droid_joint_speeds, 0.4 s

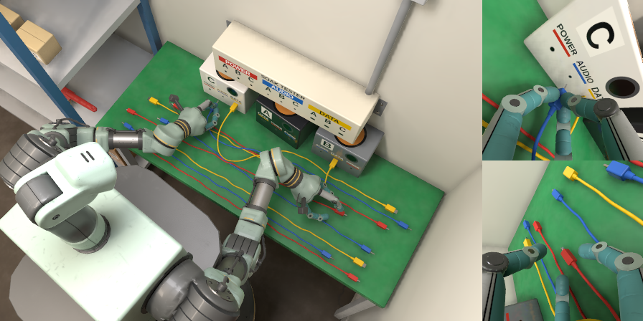R joints 21 -8 -18 65 -17 -116 -44, 500 -248 45, 17 -80 -57, -12 56 -82, 45, tips 0 -30 147, 26 15 146, -26 15 146. L joints 13 36 -52 99 -13 -58 -85, 530 238 58, 87 4 -49, 49 2 87, 5, tips 0 6 145, 14 -5 147, -10 -4 147. Torso joints 485. Base. Camera 60 -323 1372, 27 26 -93, 63 -77 -3

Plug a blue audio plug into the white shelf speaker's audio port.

[0.00, 0.00, 0.00, 0.00, 0.00, 0.00, 0.00, 0.68, 0.000, 0.000, 0.000, 0.000, 0.000, 0.000, 0.000, 0.000, 0.000, 0.02, 0.01, -0.01, -0.03, 0.01, 0.04, -0.01, 1.00, 0.000, 0.004, 0.004, 0.007, -0.005, 0.002, -0.004, -0.002, 0.002, 0.000, 0.000, 0.000, 0.000]
